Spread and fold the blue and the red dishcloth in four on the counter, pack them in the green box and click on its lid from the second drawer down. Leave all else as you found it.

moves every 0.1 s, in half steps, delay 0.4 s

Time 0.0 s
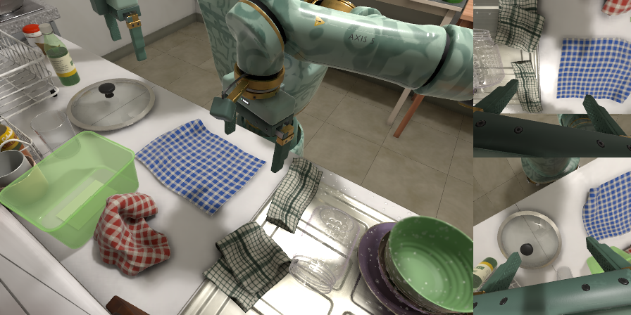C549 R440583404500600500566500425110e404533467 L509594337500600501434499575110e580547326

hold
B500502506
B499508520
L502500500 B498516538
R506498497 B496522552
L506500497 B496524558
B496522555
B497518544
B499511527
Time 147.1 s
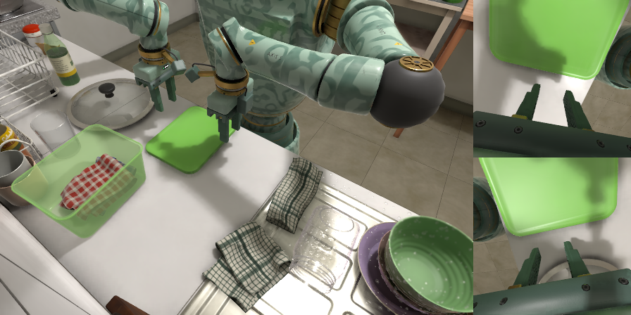C549 R456620398500600500448500415040e396558439 L499620372499600500552500585040e557558329

R508514497 L495516505
R511506494 L489506507
R513500492 L487500508
R513498492 L487498510
R509498495
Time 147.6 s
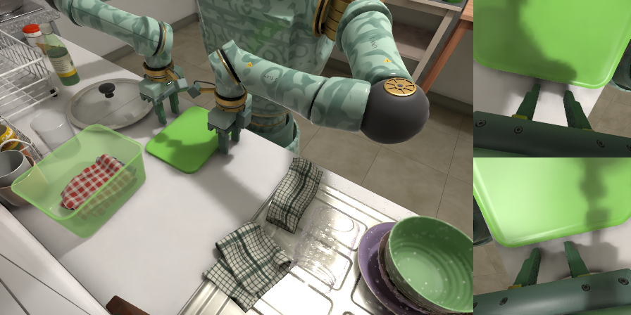C549 R457629397500600500447500415040e397565437 L499629372500600500553500585040e556566330

L495498505
hold
hold
hold
R507496495 L493496507
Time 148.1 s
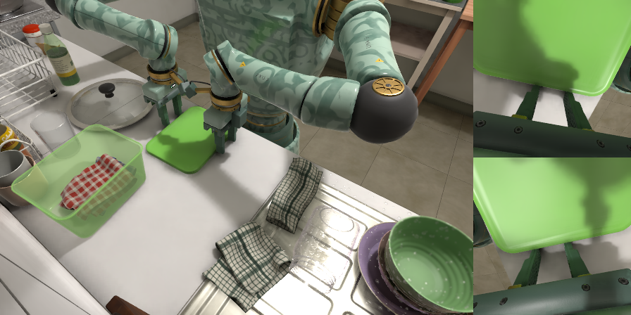C549 R459629396499600501447500415040e399565435 L497629373500600499553500585040e553566330

R507480495 L493480507
R507462493 L493462505
R505448491 L490448503
R500442488 L488440500
R491430481 L479428493
R484420472 L470420484
R475414465 L463414477
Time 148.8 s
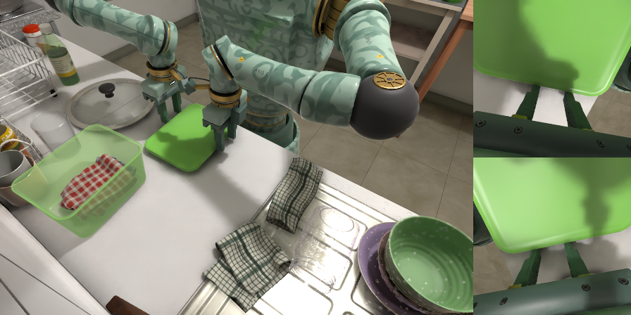C549 R459626396498600501447500415040e399563435 L497626373501600499553500585040e553563330

R468416458498498496500 L456414471502500504500e489456509
R457430447 L446428461502498504500e483472508
R447446436496498497500 L435446452
R440468429496498497500 L428468443
R436484426 L424484441501498504500
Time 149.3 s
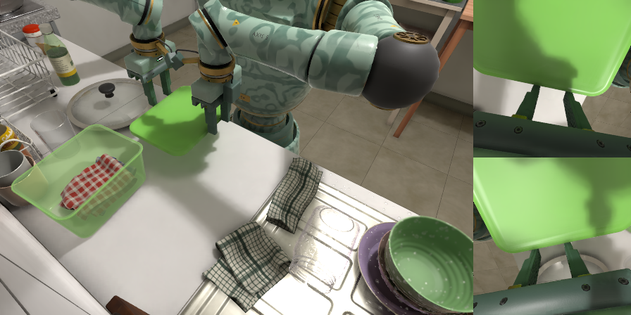C549 R453605391498600501447500415040e398548437 L491605368501600499553500585040e552547332

R434492424498498498500 L422492440
R434494424498498498500 L422494440
R434494424496498497500 L422494440503498506500
R434494424496498497500 L422494442
R438496429496498499500 L427496447
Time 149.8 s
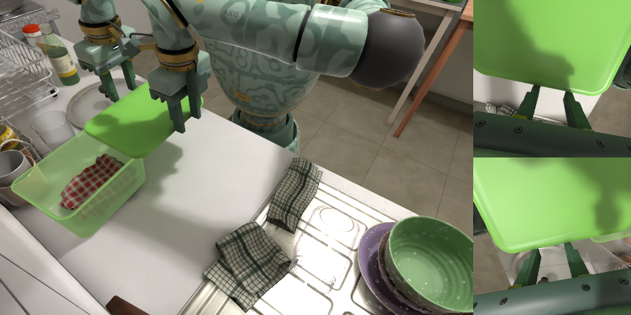C549 R438596376499600501448500414040e400543437 L477596354502600499552500586040e545545334

R447496436 L433496452501500504500
R461496451 L449496466501500504500
R477496465 L463498481
R491496481496500499500 L477498495
L488496504
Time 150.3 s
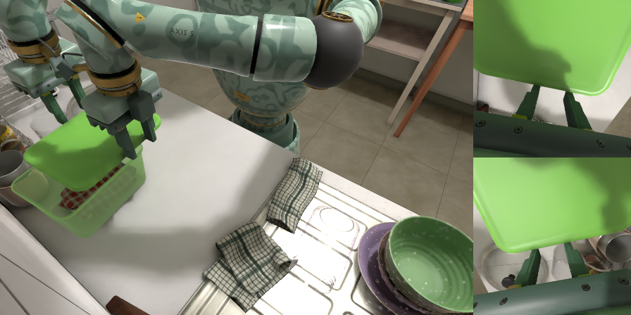C549 R419595358500600501450501413040e406543429 L458595336501600500550500587041e529548339

L493496509
R509496495498500498500
hold
R510498497
hold
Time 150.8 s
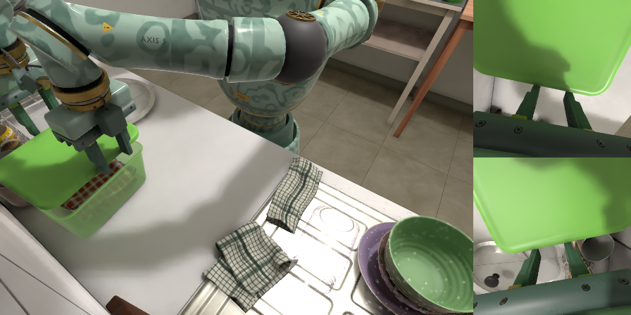C549 R411595351499600501451500413040e411543423 L450595330501600499549501587041e520550343

hold
R512512496 L495510511
R514526496 L497526510
R514532496 L497532510
R512528498 L497528510
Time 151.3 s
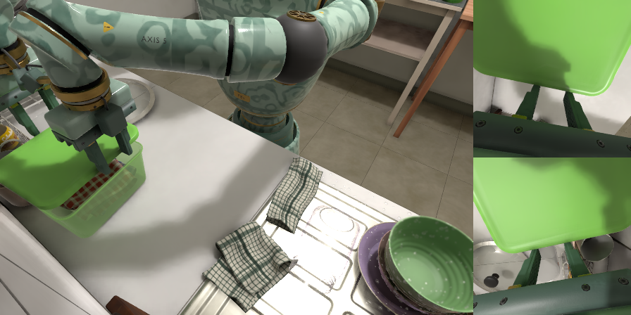C549 R411595351499600501451500413040e411543423 L450595330500600499549501587041e521550343

R512522498 L495522511
R510516497 L495518511
R510516497 L495516511
R510516497 L495514511
R510508497 L493510509
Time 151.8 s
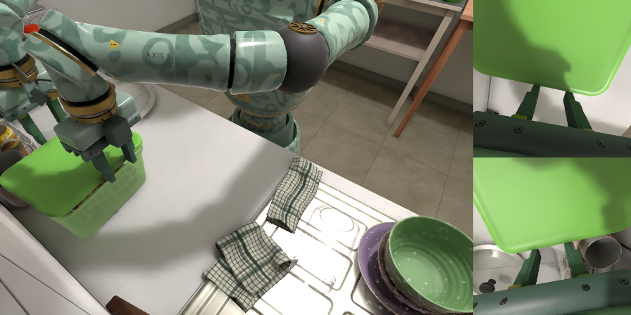C549 R412601351499600501451500413040e410547423 L451601330501600499549501587041e522553342

R510500497 L493502509
hold
hold
R504496499 L501494506
R498490502 L504488503
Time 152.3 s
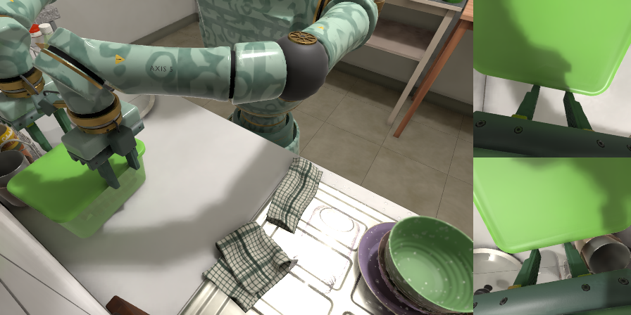C549 R412606351499600501451500413040e409549423 L451605330501600499549501587041e522556341

R498478498 L500478500
R501472494 L494474497
R507480479 L479482493
R510494470 L470494488
R509508475 L472506489
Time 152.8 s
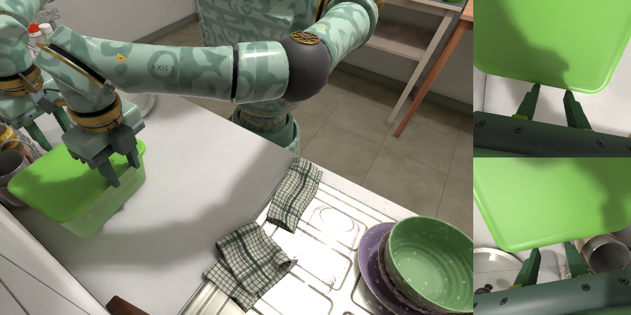C549 R412605351500600500451500413040e409549423 L452604330500600500549501587040e523555341

R504514485 L483512494
R501514494 L492512499
R502510498 L498512500
R502510500 L500512502
R502514502 L500512502
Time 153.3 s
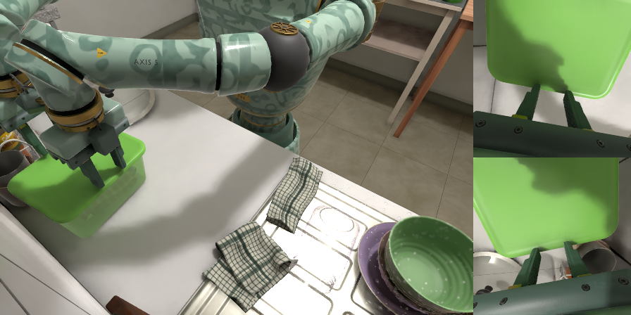C549 R413603345500600500451500413040e414548419 L446602327499600500550500587040e516554345

hold
R500514500
L500512500
hold
R500510500 L500510500
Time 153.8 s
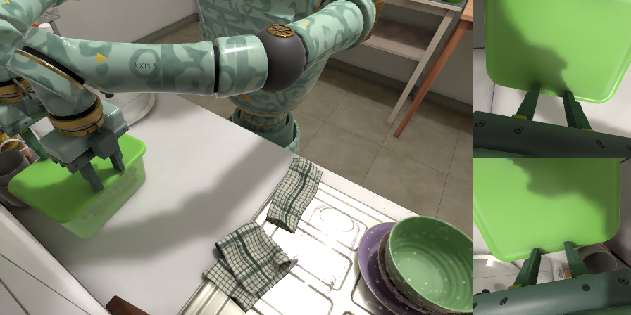C549 R413604345500600499451499413040e415550418 L445604327499600500550501587040e515556346

R500500500 L500498500
R501490504 L502488502
R496486515 L515484506
R493486527 L530486510
R492496531 L536496511
R492508529 L530506510
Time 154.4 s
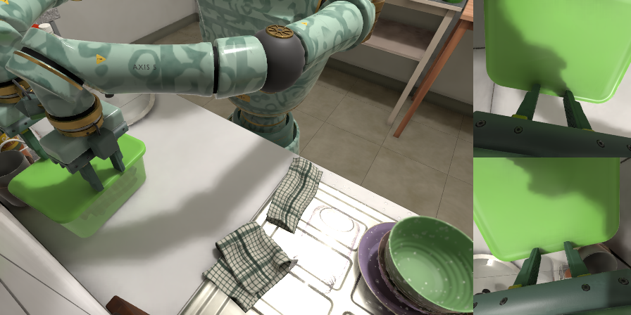C549 R413604345500600500451500413040e415550417 L445604327499600500550500587040e515556346

R496516517 L517516508
R503520506 L505522505
R510514497 L495516507
R511504494 L489506507
L491498507
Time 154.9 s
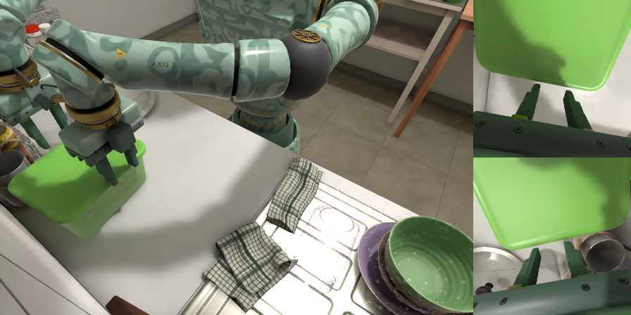C549 R411604351500600500451500413040e409548423 L452603329499600500550501587040e523555341

R510498497
hold
hold
R510492497 L493490509
R510484497 L493484509
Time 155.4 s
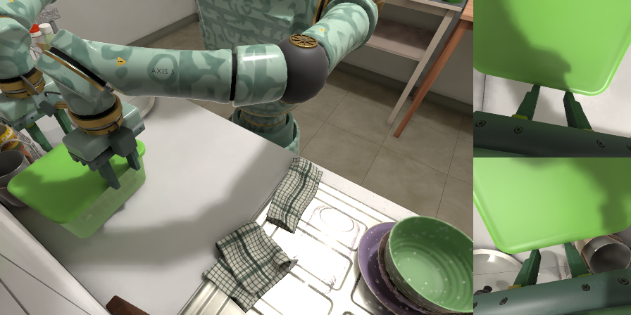C549 R412606351499600500451500413040e409549423 L451606330500600499549501587040e522557341

R510478497 L493478509
R510478497 L495478509
R510486497
L493494509
L493496509
hold
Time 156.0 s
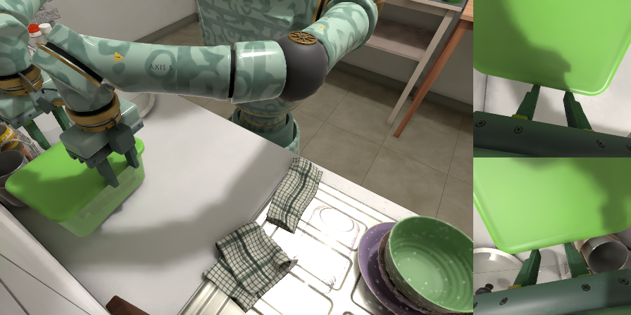C549 R412604351499600501451500413040e410548423 L451604330501600499549501587040e522555341

hold
R510502499 L493502509
R510510499 L493510509
R510514497 L493514509
R508514497 L495514509
R504506501 L501506506
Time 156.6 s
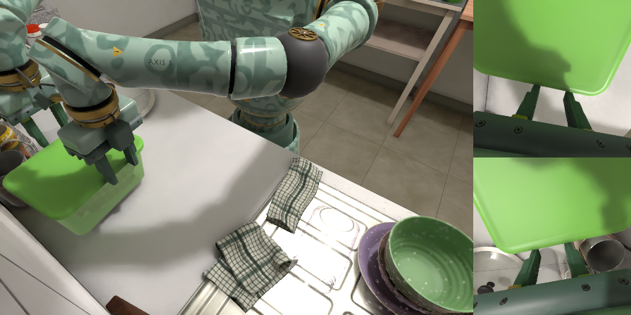C549 R412603351499600500451500413040e410547423 L451602330501600499549501587040e522554341

R497494504 L506494503
R495472505 L508472501
R497454508500500500512 L510454501500500502511
R506448528500500500500e484476528 L520448518
R515452551500500500528 L535452538500500500519
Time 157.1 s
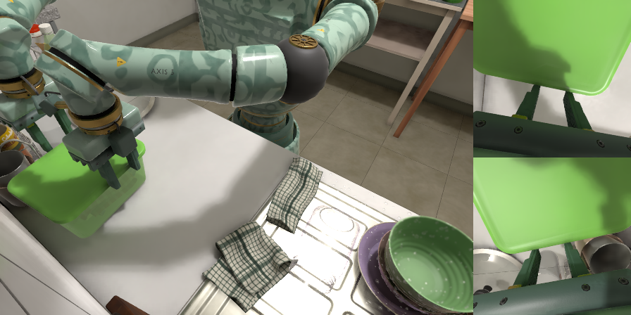C549 R412606351499600500451500413040e409549423 L451606330500600499549500587040e522557341

R521458572 L548458556
R527460585500500500518 L557462567500500500518
R530464593 L564464572
R530466593502500500515 L564466572502500498515
R529468585 L559468567
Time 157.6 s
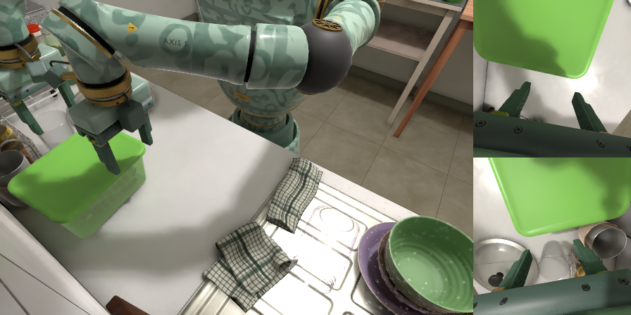C549 R414594360500600500451500413070e403543433 L458594337499600499549501587071e531548338

R526472575502500498507 L552472560502500498507
R520478560 L540478547
R513484541 L526484533
R507492521 L514492516
hold
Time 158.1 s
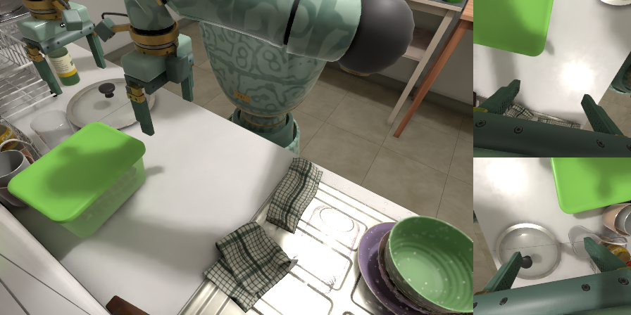C549 R420586381499600499451499413110e396538448 L473586353499600499549501587110e542541335

hold
L500500502
hold
hold
hold
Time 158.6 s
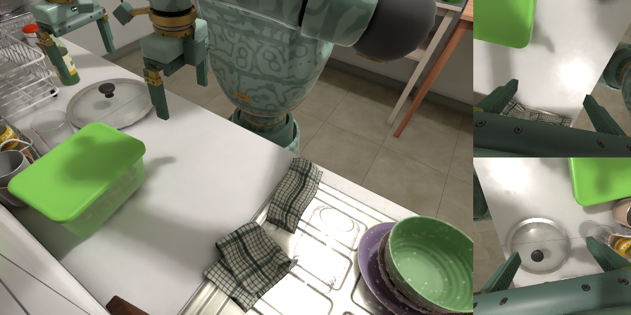C549 R423584388500600500451500413110e394537454 L478583358500600500549501587110e546536336

L501498504
hold
hold
hold
hold
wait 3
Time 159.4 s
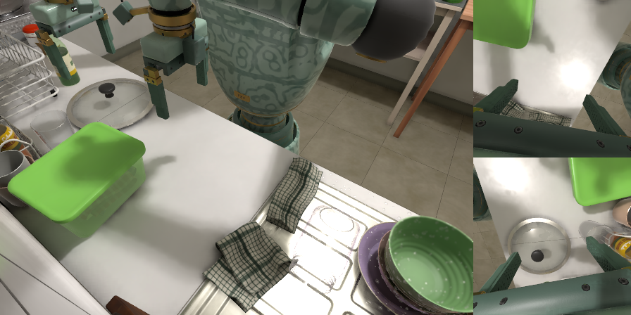C549 R423584388500600500451500413110e394537454 L478583359500600500549500587110e546536336

hold
hold
hold
hold
hold
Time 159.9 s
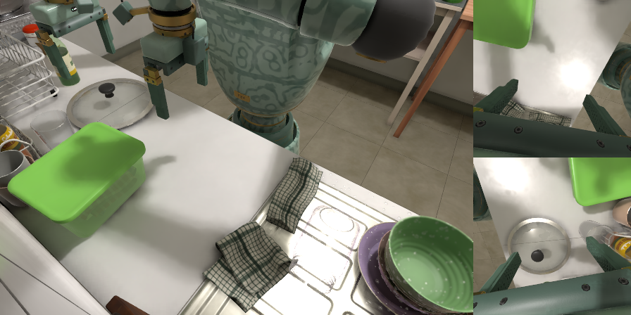C549 R423584388500600500451500413110e394537454 L478583359500600500549500587110e546536336

hold
hold
hold
hold
hold
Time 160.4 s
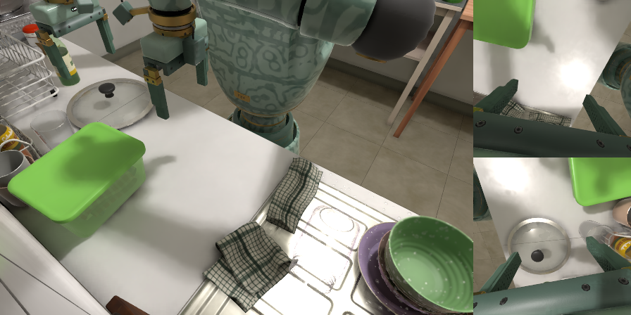C549 R423584388500600500451500413110e394537454 L478583359500600500549500587110e546536336

done
